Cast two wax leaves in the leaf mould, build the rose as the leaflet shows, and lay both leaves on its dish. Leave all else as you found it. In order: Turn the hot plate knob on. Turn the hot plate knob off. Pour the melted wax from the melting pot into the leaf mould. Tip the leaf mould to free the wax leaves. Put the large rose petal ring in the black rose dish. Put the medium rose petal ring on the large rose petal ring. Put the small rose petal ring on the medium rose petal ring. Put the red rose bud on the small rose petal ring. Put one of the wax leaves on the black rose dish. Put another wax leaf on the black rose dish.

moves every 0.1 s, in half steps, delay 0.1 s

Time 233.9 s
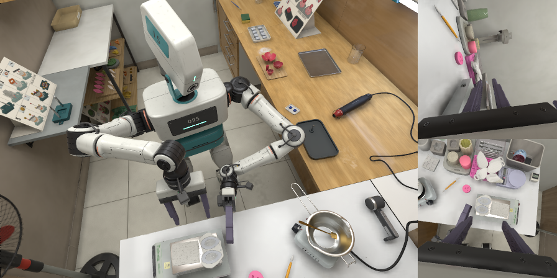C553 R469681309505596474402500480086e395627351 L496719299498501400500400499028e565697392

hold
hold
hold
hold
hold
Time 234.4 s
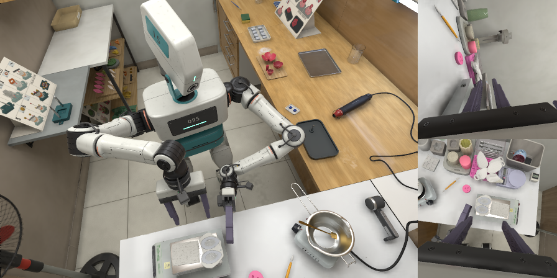C553 R469681309505596474402500480086e395627351 L496719299498501400500400499028e565697392

hold
hold
hold
hold
hold
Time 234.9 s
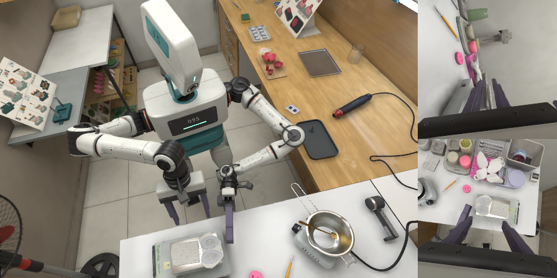C553 R469681309505596474402500480086e395627351 L496719299498501400500400499028e565697392

hold
hold
hold
hold
hold
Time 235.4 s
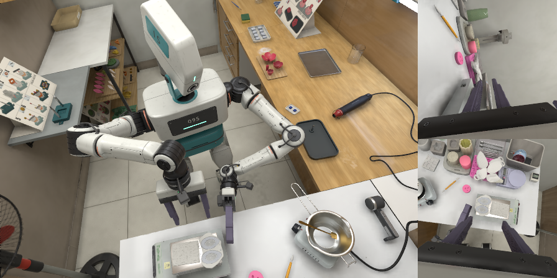C553 R469681309505596474402500480086e395627351 L496719299498501400500400499028e565697392

hold
hold
hold
hold
hold
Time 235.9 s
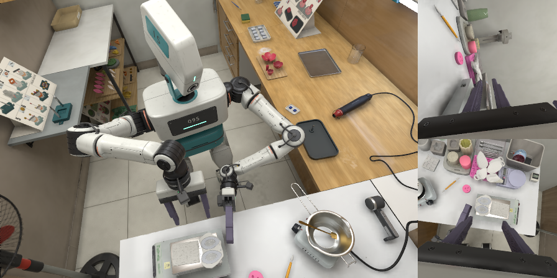C553 R469681309505596474402500480086e395627351 L496719299498501400500400499028e565697392

hold
hold
hold
hold
hold
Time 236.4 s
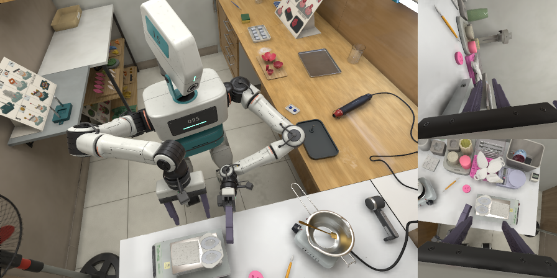C553 R469681309505596474402500480086e395627351 L496719299498501400500400499028e565697392

hold
hold
hold
hold
hold
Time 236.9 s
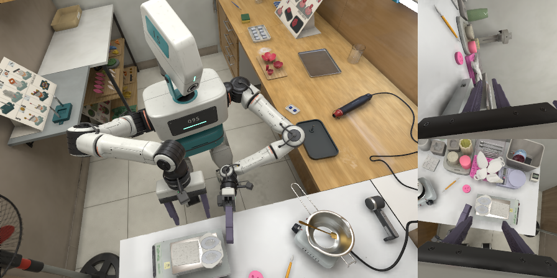C553 R469681309505596474402500480086e395627351 L496719299498501400500400499028e565697392

hold
hold
hold
hold
hold
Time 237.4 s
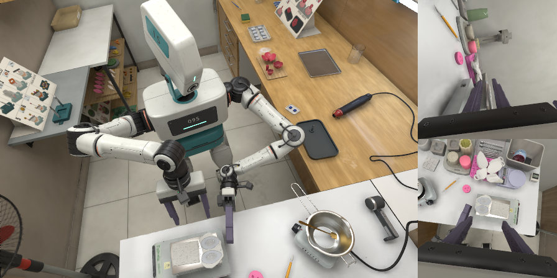C553 R469681309505596474402500480086e395627351 L496719299498501400500400499028e565697392

hold
hold
hold
hold
hold
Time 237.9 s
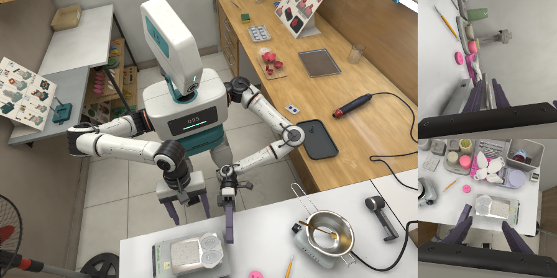C553 R469681309505596474402500480086e395627351 L496719299498501400500400499028e565697392

hold
hold
hold
hold
hold
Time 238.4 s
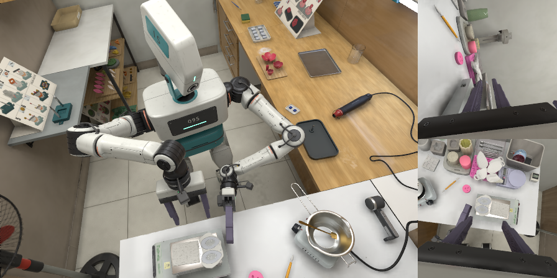C553 R469681309505596474402500480086e395627351 L496719299498501400500400499028e565697392

hold
hold
hold
hold
hold
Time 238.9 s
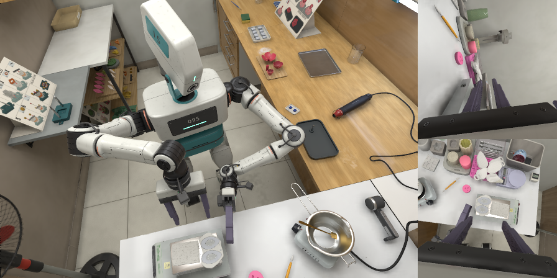C553 R469681309505596474402500480086e395627351 L496719299498501400500400499028e565697392

hold
hold
hold
hold
hold
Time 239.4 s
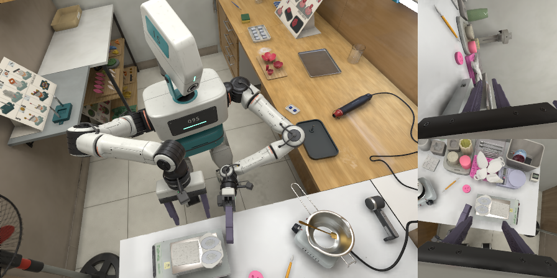C553 R469681309505596474402500480086e395627351 L496719299498501400500400499028e565697392

hold
hold
hold
hold
hold
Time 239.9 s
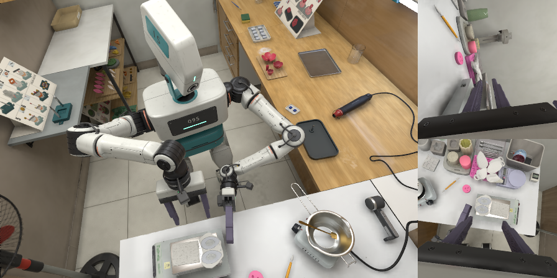C553 R469681309505596474402500480086e395627351 L496719299498501400500400499028e565697392

hold
hold
hold
hold
hold
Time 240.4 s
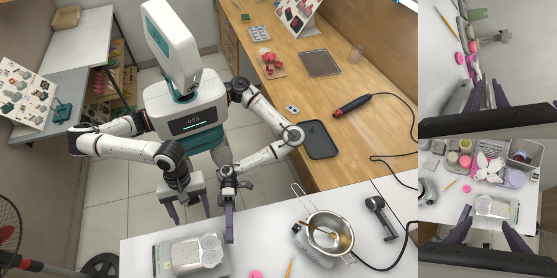C553 R469681309505596474402500480086e395627351 L496719299498501400500400499028e565697392

hold
hold
hold
hold
hold
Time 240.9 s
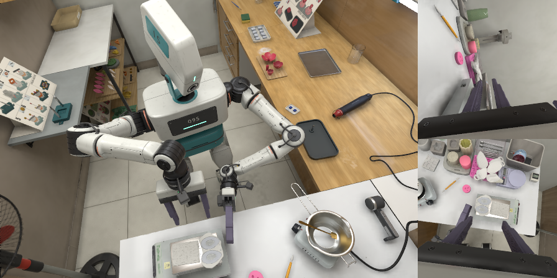C553 R469681309505596474402500480086e395627351 L496719299498501400500400499028e565697392

hold
hold
hold
hold
hold
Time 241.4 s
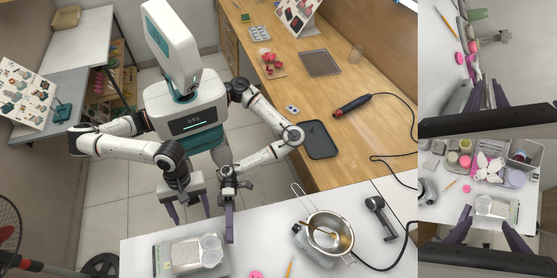C553 R469681309505596474402500480086e395627351 L496719299498501400500400499028e565697392

hold
hold
hold
hold
hold
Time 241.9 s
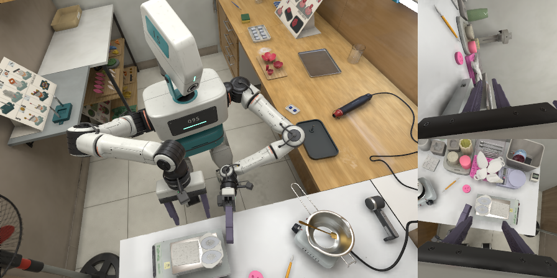C553 R469681309505596474402500480086e395627351 L496719299498501400500400499028e565697392

hold
hold
hold
hold
hold
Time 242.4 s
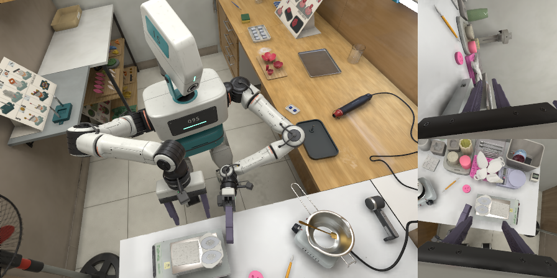C553 R469681309505596474402500480086e395627351 L496719299498501400500400499028e565697392

hold
hold
hold
hold
hold
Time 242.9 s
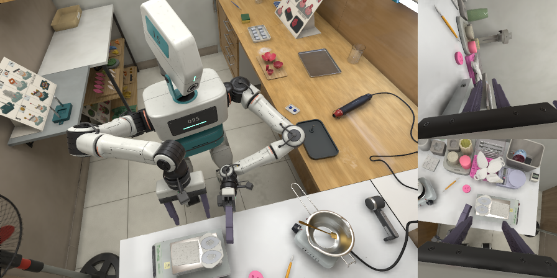C553 R469681309505596474402500480086e395627351 L496719299498501400500400499028e565697392

hold
hold
hold
hold
hold
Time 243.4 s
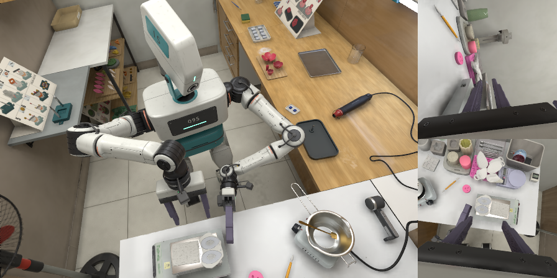C553 R469681309505596474402500480086e395627351 L496719299498501400500400499028e565697392

hold
hold
hold
hold
hold
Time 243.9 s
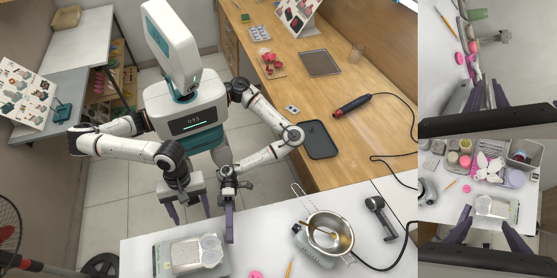C553 R469681309505596474402500480086e395627351 L496719299498501400500400499028e565697392

hold
hold
hold
hold
hold
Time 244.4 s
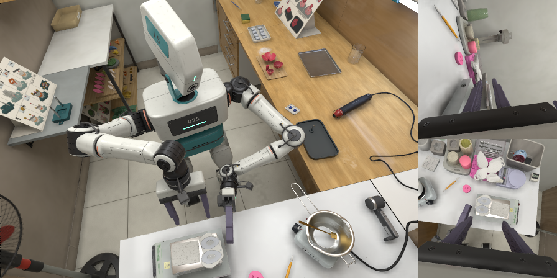C553 R469681309505596474402500480086e395627351 L496719299498501400500400499028e565697392

hold
hold
hold
hold
hold
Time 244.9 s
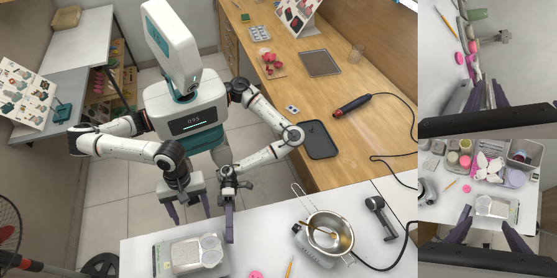C553 R469681309505596474402500480086e395627351 L496719299498501400500400499028e565697392

hold
hold
hold
hold
hold
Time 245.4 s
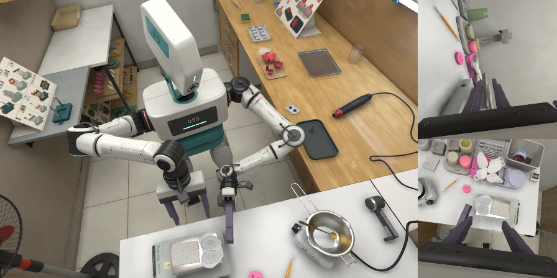C553 R469681309505596474402500480086e395627351 L496719299498501400500400499028e565697392

hold
hold
hold
hold
hold
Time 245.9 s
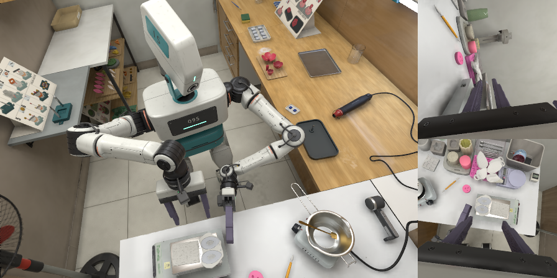C553 R469681309505596474402500480086e395627351 L496719299498501400500400499028e565697392

hold
hold
hold
hold
hold
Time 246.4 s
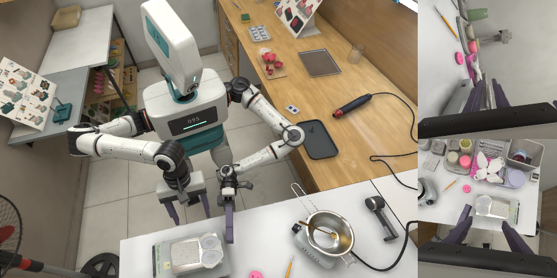C553 R469681309505596474402500480086e395627351 L496719299498501400500400499028e565697392

hold
hold
hold
hold
hold
